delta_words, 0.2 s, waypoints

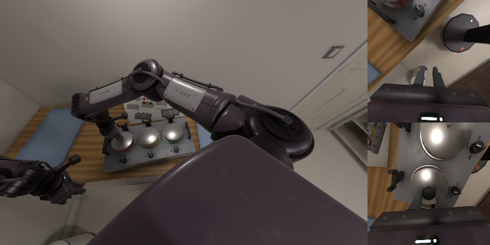R -354 605 319, 1 100 0, 55 0 -84, 32. L -406 544 61, 0 100 0, 75 0 -66, 20. Base. Head -45 55. Camera 761, 0 82 57, 100 0 0

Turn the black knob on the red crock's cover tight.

R down 2 cw 51 close 32 L right 0 tipaway 0 B500500500 E501500
